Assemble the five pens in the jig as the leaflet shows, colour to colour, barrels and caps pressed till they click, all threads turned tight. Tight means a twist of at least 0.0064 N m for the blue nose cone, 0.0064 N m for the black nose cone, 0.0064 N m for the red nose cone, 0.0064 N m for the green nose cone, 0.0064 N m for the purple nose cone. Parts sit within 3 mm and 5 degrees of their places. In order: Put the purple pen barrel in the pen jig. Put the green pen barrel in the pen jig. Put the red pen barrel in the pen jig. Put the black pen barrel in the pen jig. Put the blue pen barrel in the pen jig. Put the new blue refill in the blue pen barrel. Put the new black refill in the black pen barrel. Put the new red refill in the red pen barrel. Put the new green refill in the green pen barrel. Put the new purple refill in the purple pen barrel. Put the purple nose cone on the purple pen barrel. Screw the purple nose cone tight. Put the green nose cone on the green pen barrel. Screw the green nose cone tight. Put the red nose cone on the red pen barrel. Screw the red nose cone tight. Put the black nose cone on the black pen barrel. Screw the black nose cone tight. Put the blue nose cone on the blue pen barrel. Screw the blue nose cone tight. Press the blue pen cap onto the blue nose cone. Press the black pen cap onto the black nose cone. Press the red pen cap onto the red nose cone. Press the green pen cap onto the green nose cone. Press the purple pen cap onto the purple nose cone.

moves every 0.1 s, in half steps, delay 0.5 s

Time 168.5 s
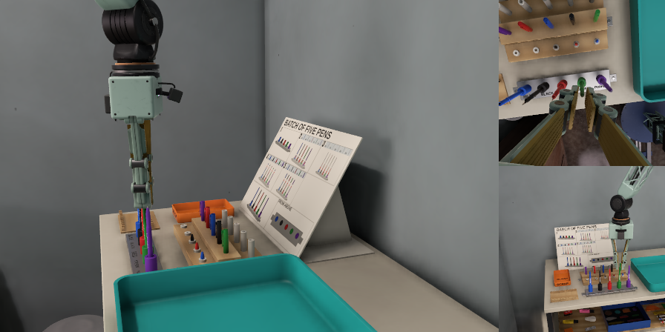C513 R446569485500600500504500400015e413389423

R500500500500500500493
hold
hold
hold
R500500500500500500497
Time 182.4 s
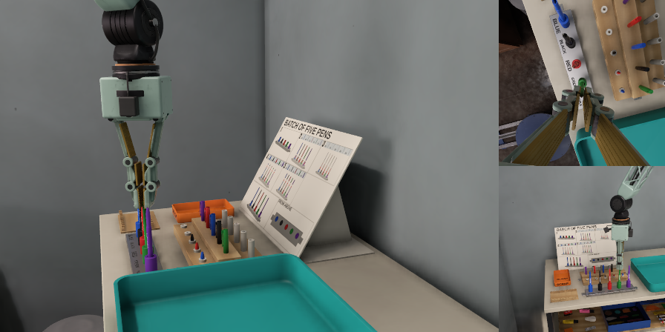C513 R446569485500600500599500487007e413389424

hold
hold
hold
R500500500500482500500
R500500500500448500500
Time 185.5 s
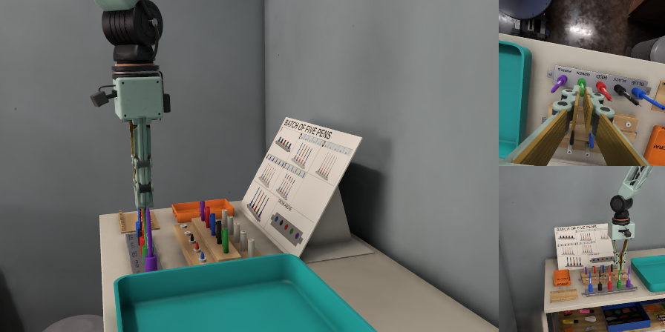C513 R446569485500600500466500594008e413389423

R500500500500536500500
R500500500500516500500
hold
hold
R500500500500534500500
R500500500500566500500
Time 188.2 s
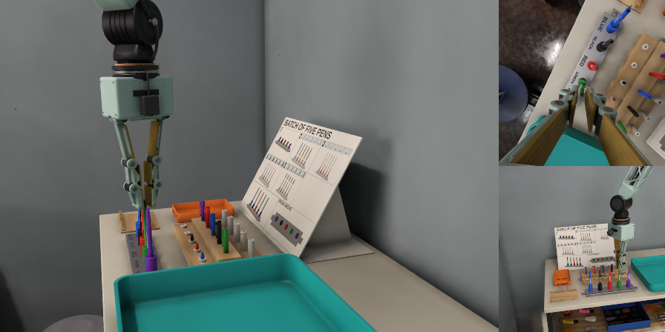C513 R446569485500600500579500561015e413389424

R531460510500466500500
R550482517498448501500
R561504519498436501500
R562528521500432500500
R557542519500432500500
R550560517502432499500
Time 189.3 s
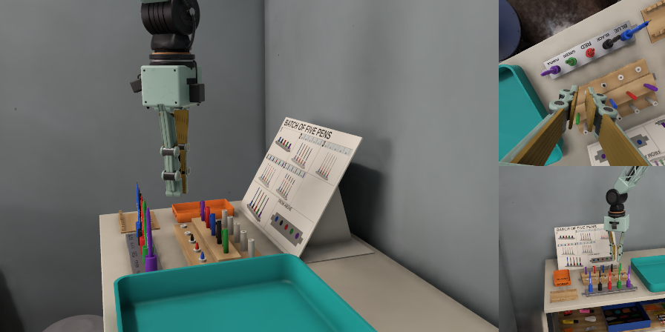C513 R462564490499600499527501596015e421393423

R504520499503488498500
R498506501502496499500
hold
hold
R500520500
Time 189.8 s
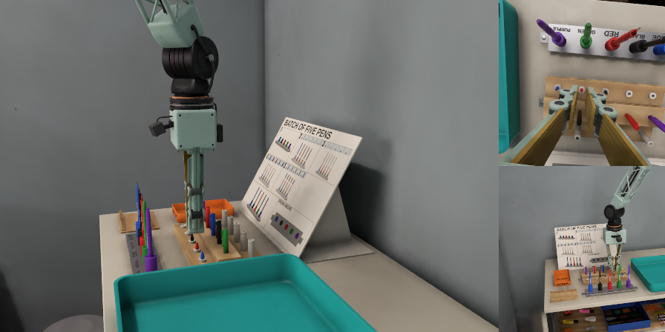C513 R471586493499600499472501596015e432407434

R500538500
R500540500
R502524499
R500512500
hold
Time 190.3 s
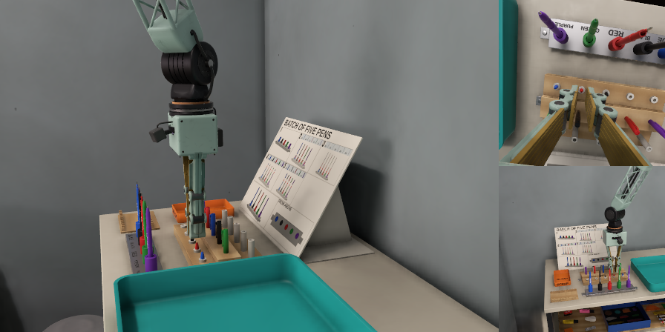C513 R471588493500600500469500595015e432409435

hold
R500500500500500500492
hold
hold
hold
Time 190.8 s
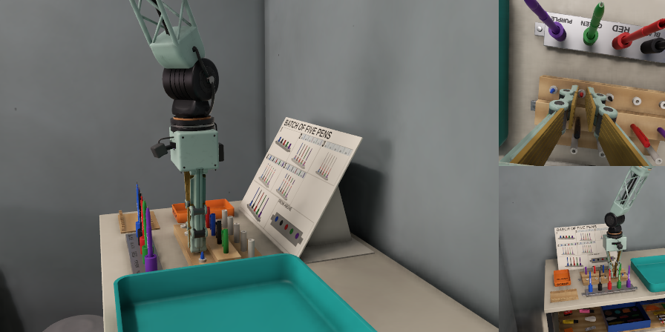C513 R471596493500600500469500595015e435414438

hold
hold
hold
hold
R500480500
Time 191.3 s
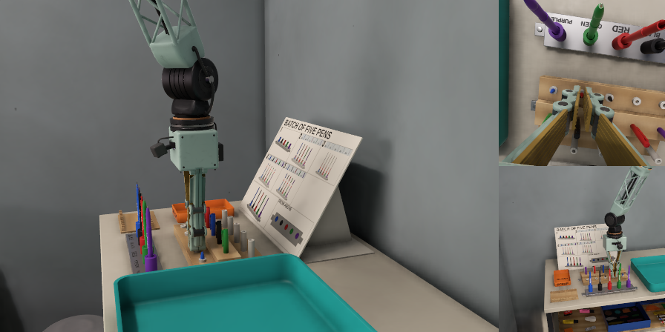C513 R471596493500600500469500595007e434414438

R500460500500496500500
R500450500500480500500
R500454500500462500500
R500454500500446500500
R500452500498436501500
R500452500498434501500
R500452500500432500500
R500450500500432500500
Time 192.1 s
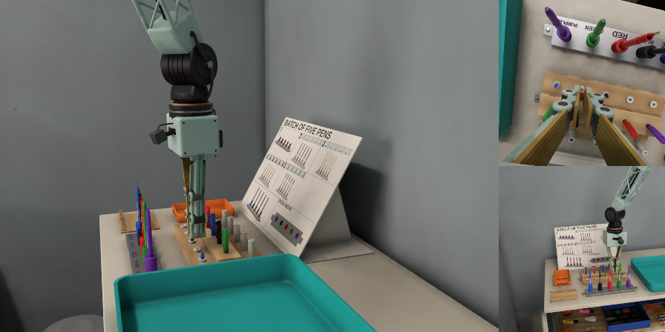C513 R471587493500600500459500591007e432409435

R500450500498432501500
R501452502498432501500
R500452500500432500500
R496458501500432500500
R491464501500432500500
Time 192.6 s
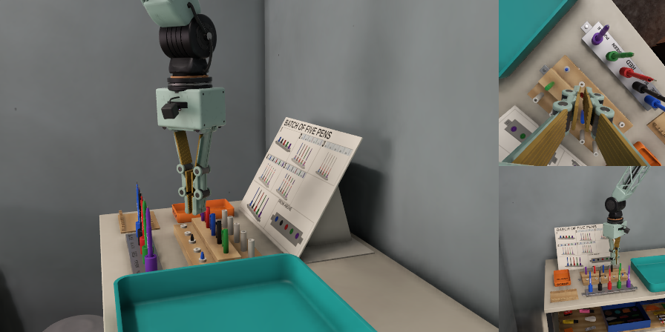C513 R471575493500600501417500556007e429401429

R485474503497432499500
R479484505497432499500
R471492507500432500500
R469498504500432500500
R467500505500432500500
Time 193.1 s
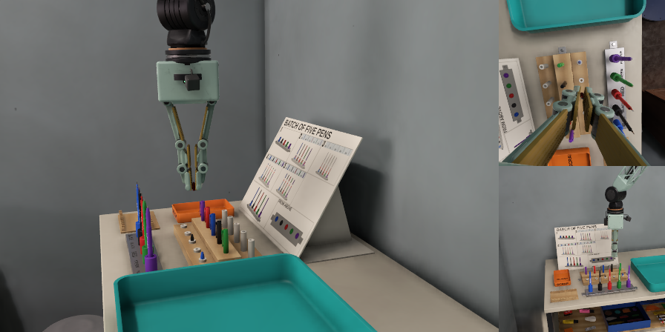C513 R471561493500600501401500487007e425394423

R466502506499434503500
R465500505499434503500
R466500506500432500500
R466500506500430500500
R466502506500430500500
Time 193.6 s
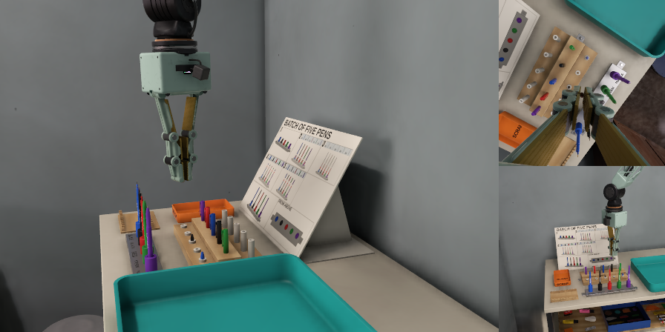C513 R464558495501600500430501429007e420391422

R467502505498432501500
R466500506499434503500
R466500506501432502500
R467500505501432502500
R470500506500438500500
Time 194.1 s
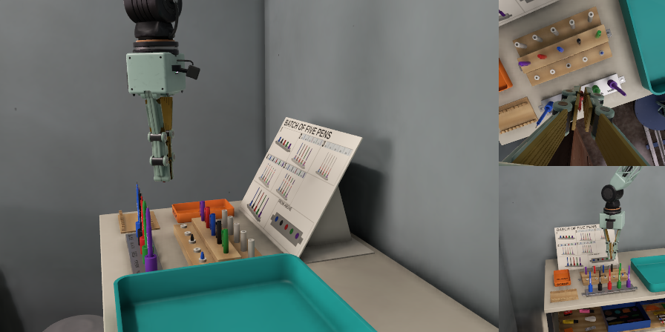C513 R454558497501600500488500401007e414390423

R475502505500444500500
R484506501499456503500
R494510499499468503500
R500510500501476502500
R500506500500480500500
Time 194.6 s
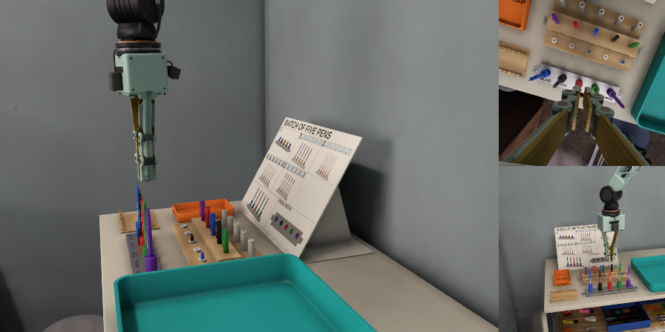C513 R445558498500600500551500414007e409388424

R500504500500488500500
hold
hold
hold
R502506499
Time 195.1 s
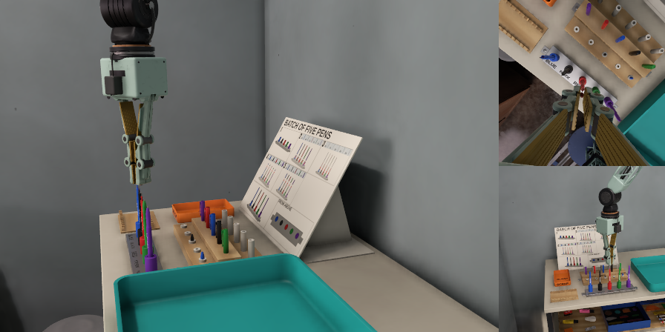C513 R442560498500600500578500437007e408389426

R502510496
R501514497
R500514500
R501514502
R500516500
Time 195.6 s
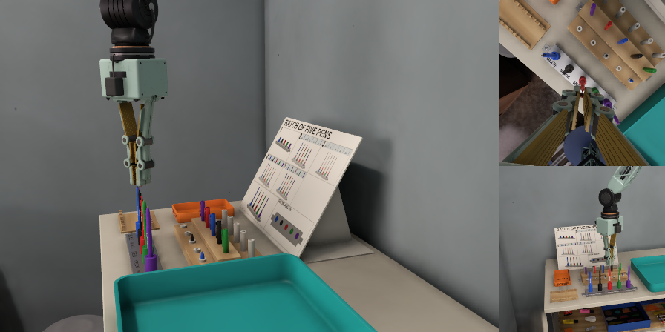C513 R442561499500600500580500440007e408389426

R500516500
R501516502
R501512502
R500510500
R500508500
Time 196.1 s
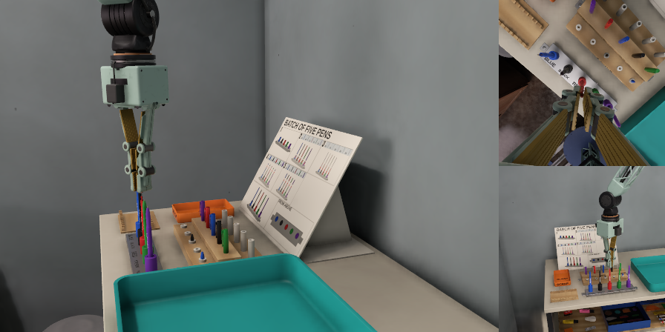C513 R442564498500600500580500440007e409391428

R500508500
hold
hold
hold
hold
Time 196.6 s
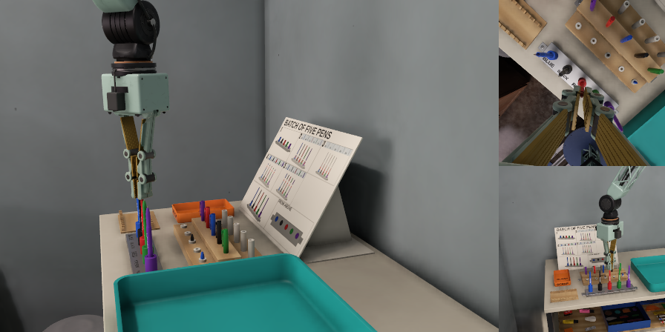C513 R442568498500600500580500440007e410393430

R500502500500534500500
R500502500500568500500
R500502500500580500500
R500502500500580500500
R500502500500578500500
R500502500500578500500
R500502500500580500500
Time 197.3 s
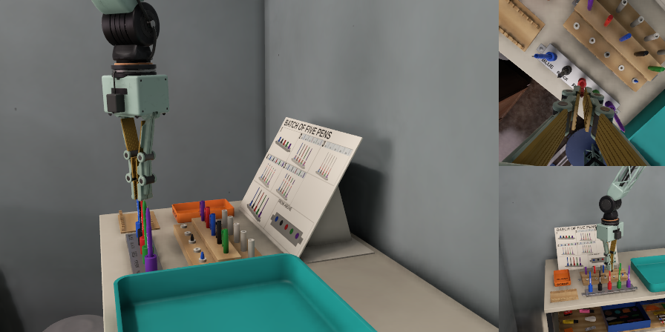C513 R442569498500600500578500437007e410393430

R500502500500580500500
R500502500500580500500
R500502500500580500500
R500502500500578500500
R500502500500578500500
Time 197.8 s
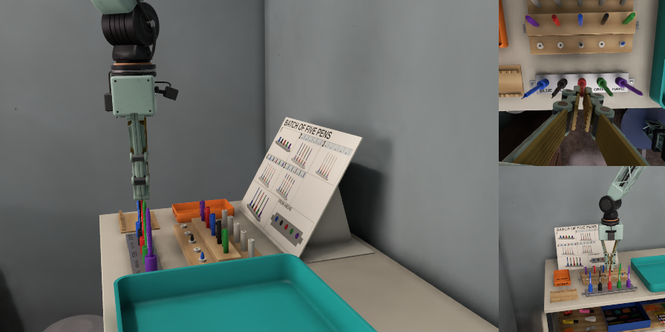C513 R442569498500600500507500400007e410393430

R500502500500580500500
R500502500500580500500
R500502500500578500500
R500502500500578500500
R500502500501578502500
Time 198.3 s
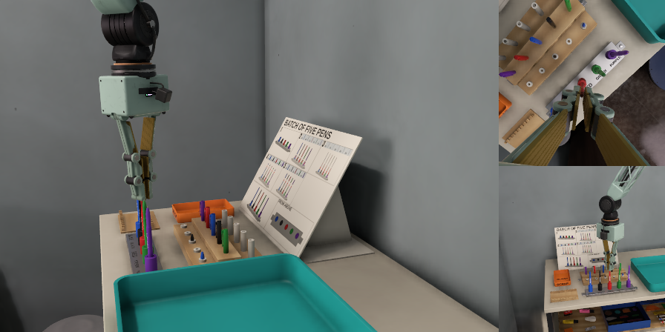C513 R442569498501600500437500423007e410393430

R500502500501578502500
R500502500500578500500
R500502500500580500500
R500502500500580500500
R500502500500578500500
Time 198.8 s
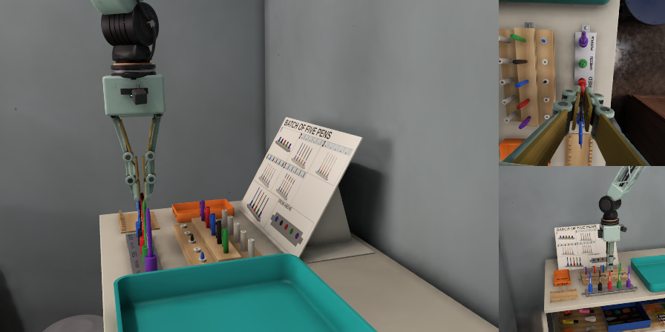C513 R442569498501600500401501487007e410393430

R500502500500578500500
R500502500500578500500
R500502500500578500500
R500502500500578500500
R500502500500578500500
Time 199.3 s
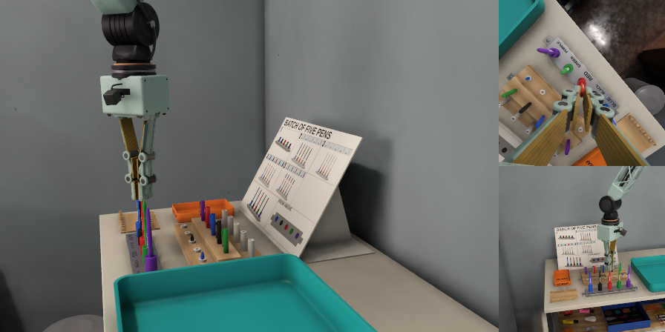C513 R442569498500600500419500559007e410393430

R500502500500578500500
R500502500500578500500
R500502500501578502500
R500502500501576502500
R500502500500578500500
